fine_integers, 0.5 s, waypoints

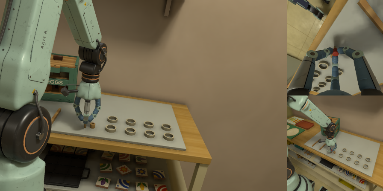R 323 -116 51, 0 0 -100, 100 8 0, 14, tips 0 -14 146, 14 8 146, -13 7 147. Base. Camera -518 -192 488, 93 -13 -35, -7 -98 18
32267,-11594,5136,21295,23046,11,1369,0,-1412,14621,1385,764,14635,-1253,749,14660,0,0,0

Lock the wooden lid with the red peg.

32703,-11160,8783,21298,23048,9,0,0,-106,13978,-188,-124,13657,229,-142,13688,11,-5,-2
